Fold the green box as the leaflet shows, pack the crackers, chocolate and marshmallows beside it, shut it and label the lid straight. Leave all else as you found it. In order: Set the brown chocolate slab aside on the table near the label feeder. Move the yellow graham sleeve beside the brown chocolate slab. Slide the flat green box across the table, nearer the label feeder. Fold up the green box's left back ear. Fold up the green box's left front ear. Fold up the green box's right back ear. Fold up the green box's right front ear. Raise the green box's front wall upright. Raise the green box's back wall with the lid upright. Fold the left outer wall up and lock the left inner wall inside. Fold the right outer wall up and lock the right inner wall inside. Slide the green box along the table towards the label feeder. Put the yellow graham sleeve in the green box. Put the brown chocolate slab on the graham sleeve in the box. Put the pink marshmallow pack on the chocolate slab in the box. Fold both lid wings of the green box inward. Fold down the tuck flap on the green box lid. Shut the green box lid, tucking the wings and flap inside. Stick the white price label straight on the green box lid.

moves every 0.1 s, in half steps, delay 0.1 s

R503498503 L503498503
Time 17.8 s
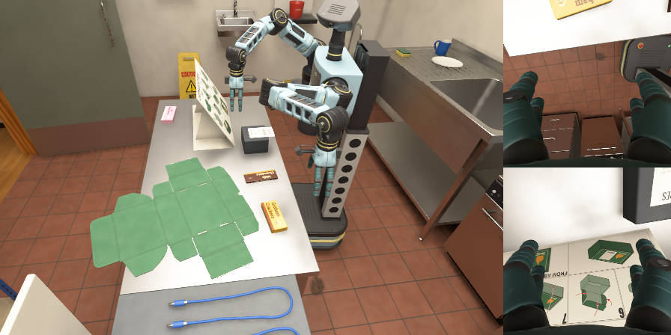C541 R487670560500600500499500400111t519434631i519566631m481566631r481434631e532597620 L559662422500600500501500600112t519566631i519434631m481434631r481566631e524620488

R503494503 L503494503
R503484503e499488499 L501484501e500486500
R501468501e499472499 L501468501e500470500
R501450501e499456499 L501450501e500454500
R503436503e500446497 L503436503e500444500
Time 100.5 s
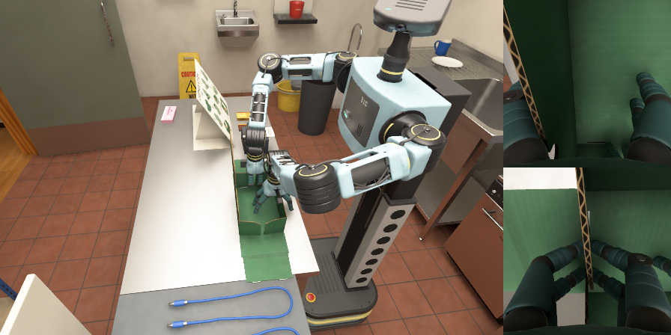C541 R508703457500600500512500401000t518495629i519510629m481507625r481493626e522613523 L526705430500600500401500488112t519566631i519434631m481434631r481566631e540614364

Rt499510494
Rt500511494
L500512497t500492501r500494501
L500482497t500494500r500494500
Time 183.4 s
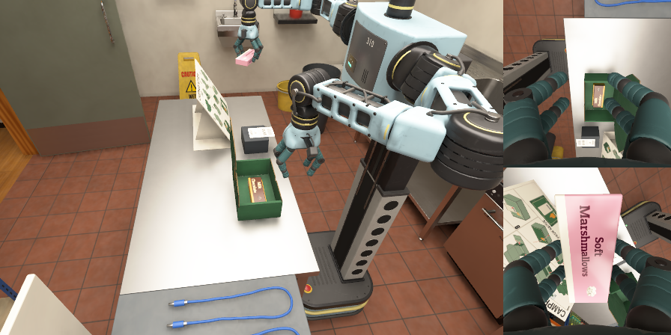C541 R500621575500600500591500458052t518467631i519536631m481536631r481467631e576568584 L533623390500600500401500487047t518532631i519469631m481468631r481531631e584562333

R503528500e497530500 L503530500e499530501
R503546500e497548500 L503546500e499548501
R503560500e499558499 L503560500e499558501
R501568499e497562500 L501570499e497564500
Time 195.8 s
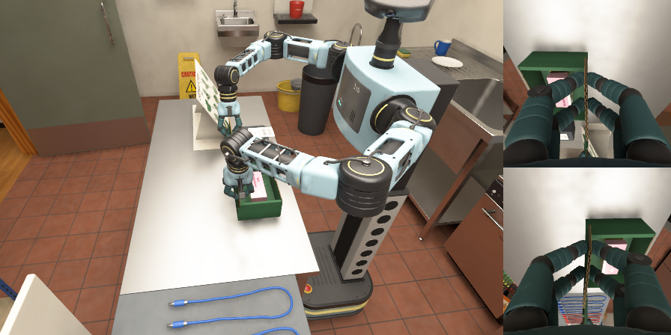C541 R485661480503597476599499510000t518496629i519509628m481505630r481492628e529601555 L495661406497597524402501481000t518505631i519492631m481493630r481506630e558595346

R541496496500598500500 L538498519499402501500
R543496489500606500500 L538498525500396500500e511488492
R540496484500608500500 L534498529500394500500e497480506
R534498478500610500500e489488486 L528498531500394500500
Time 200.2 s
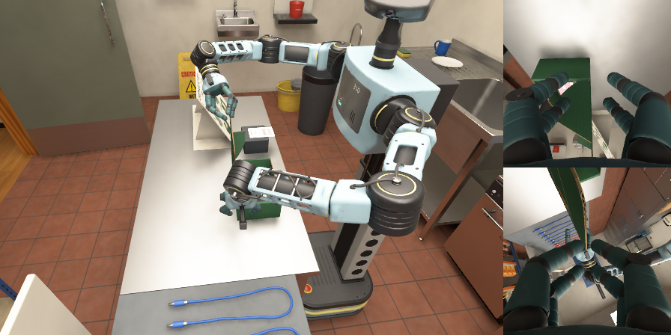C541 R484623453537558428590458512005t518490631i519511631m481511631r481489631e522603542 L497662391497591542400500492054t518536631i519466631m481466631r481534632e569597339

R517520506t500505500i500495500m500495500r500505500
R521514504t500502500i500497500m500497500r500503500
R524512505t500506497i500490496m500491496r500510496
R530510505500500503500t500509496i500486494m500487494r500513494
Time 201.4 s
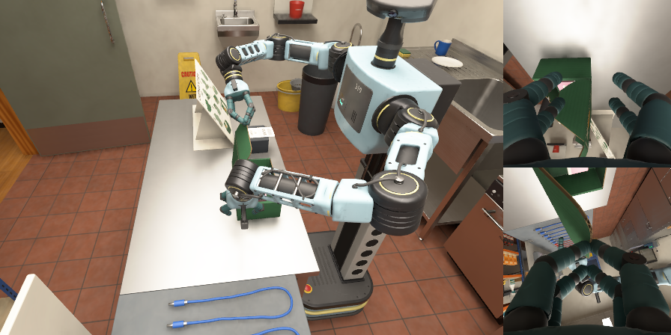C541 R500631455522563426597480512000t518498630i519509632m481506631r481494631e533606559 L498662391497591542400500492059t518538631i519463631m481463631r481537632e568597339

R547586508491500565500e557514559
R534590506492498561500
R511592503492498555500i500489495m500491496r500509496
R499578501495498544500t500504498i500488494m500490495r500510495
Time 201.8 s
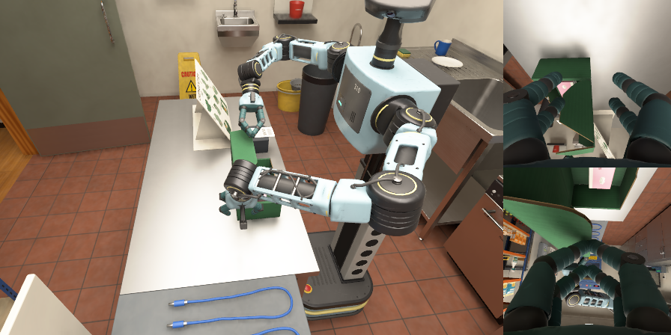C541 R505645456499564423598515512000t518497630i519508632m481506631r481494631e540609567 L497662391497591542400500492059t518538631i519463631m481463631r481537632e569597339

R494550500497498528500t500505498i500486494m500489495r500512495
R497524500t500506497i500485493m500487494r500513494
Rt501507496i500484492m500486493r500514493
Rt501508496i500483491m500485492r500515492
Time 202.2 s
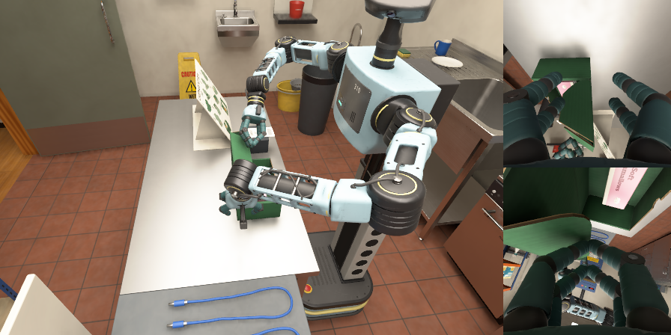C541 R504653456490561422594531512000t518497630i519507632m481506631r481495631e542611568 L497662391497591542400500492059t518538631i519463631m481463631r481537632e569597339

Rt501509496i500482490m500484492r500516491
R503494506500502497500
R507466530506502483500t500499499i500493495m500495496r500505496
R512430558512502469500t500481502i500515500m500516501r500483501
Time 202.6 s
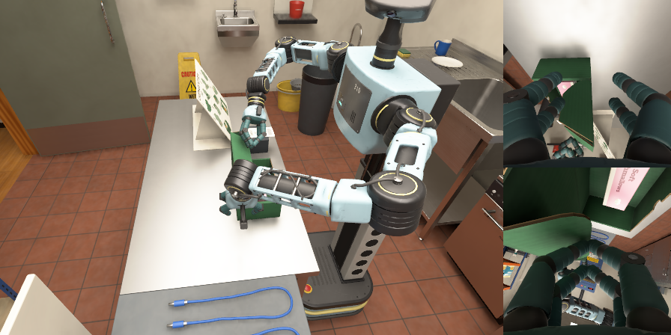C541 R505653456490561422595530512000t518497630i519507632m481506631r481495631e542610569 L497662391497591542400500492059t518538631i519463631m481463631r481537632e569597339

R510406585523504466500t500470502i500530500m500531501r500470501
R502402602533504471500t501472502i500530501m500531501r500469501
R490432616538504479500t501475498m500520499
R476472624541502485500t500489499m500509499
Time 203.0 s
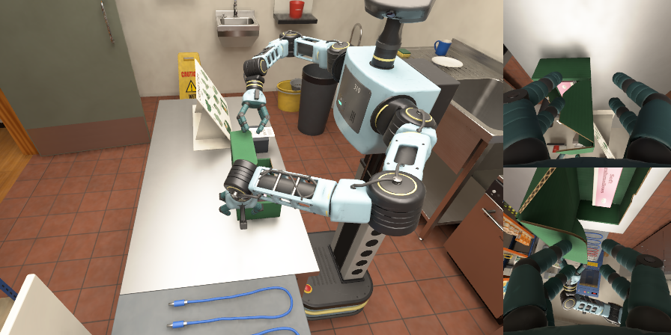C541 R505640469499572430598513512049t519467632i519533632m481533632r481468632e547603573 L497662391497591542400500492059t518538631i519463631m481463631r481537632e569597339

R460516631540502489500t500497499i500503499r500497499e515484510
R445546629538500491500t500503500m500501500e504490504
R435568608537500492500
R430582577533498493500
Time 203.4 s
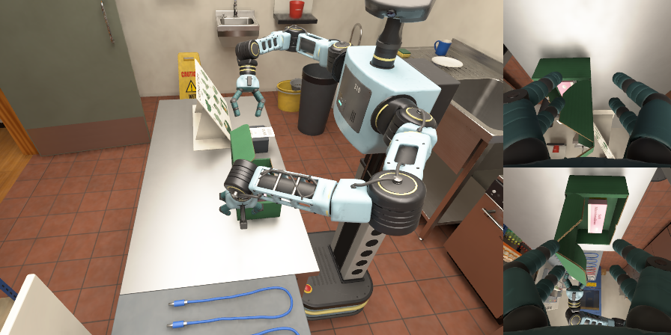C541 R498642490503585447599504513060t519461631i519538631m481538631r481462631e549601574 L497662391497591542400500492059t518538631i519463631m481463631r481537632e569597339

R426598536524494496500
R428606503514492497500
R448582489506492500500
R472548491
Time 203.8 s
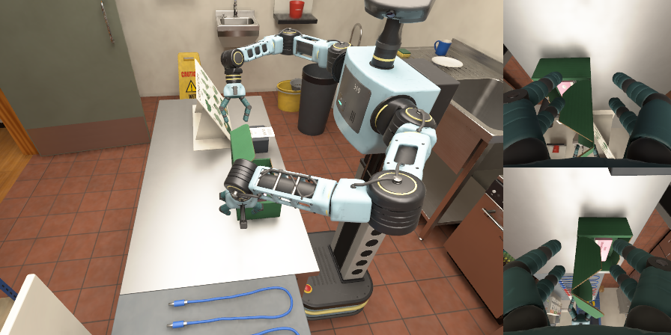C541 R486658496508590458599499516060t519462631i519538631m481538631r481462631e540606568 L497662391497591542400500492059t518538631i519463631m481463631r481537632e569597339

hold
hold
hold
hold
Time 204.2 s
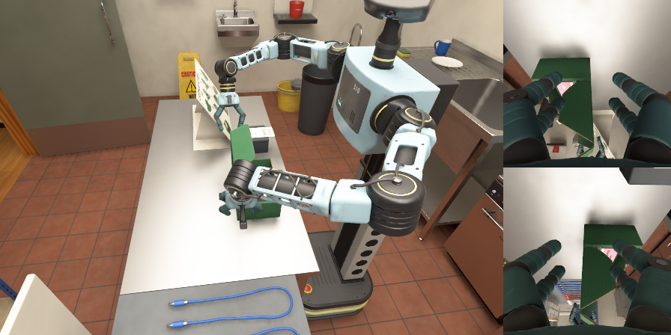C541 R484662496508590458598500518060t519462631i519538631m481538631r481462631e540606567 L497662391497591542400500492059t518538631i519463631m481463631r481537632e569597339

R482496467 L494500551511510500500
R471494439 L488500596523518500500e453508529
R487496429493494499500 L494500612528520500500
R518500438483490497500 L503502595528518500500
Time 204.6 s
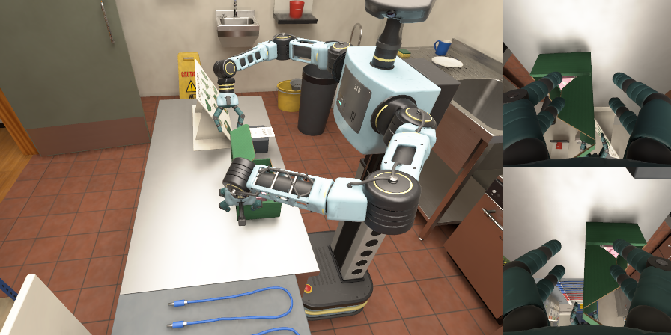C541 R481661490508590458598500518060t519462631i519538631m481538631r481462631e535607562 L496662400499588548400501498059t518538631i519463631m481463631r481537632e564598342

R542502448476486495500 L510502576525516500500
R552502447472484494500 L515504567523516503500
R543502441472482494500 L530508551513512513500
R533506437476482495500e486516480 L545516534505506526500
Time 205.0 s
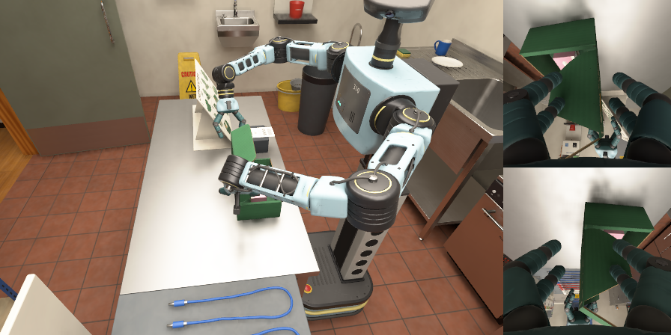C541 R487662481514585448597500525060t519462631i519538631m481538631r481462631e535610561 L497662413504580559400499507059t518538631i519463631m481463631r481537632e561601344

R539512451483486508500 L555528519498502541500
R551516472488492525500 L559540509495500552500
R562528492491496542500 L558546508495500558500
R564538502492500552500m500499500 L558550508496500557500r500499499e564508471
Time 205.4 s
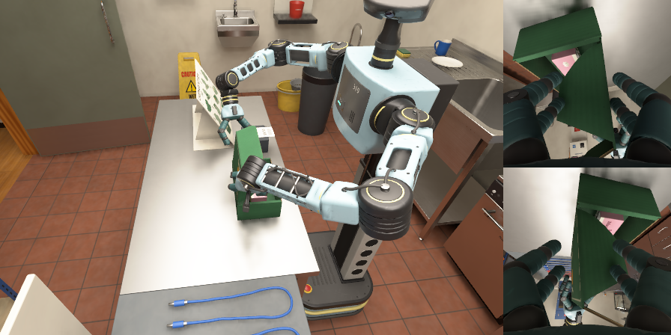C541 R493664473513580442594508532060t519462631i519538631m481538631r481462631e538611564 L504667416487580558403477509059t518538631i519463631m481462631r481539632e572603337

R559548506491500556500 L554550503494508545500e550506479
R554552506492500555500 L547548499491514531500r500496499e534508486
R547550510495492544500m500499500 L533536496491514517500r500494500
R542546515501486533500 L518522496r500492500
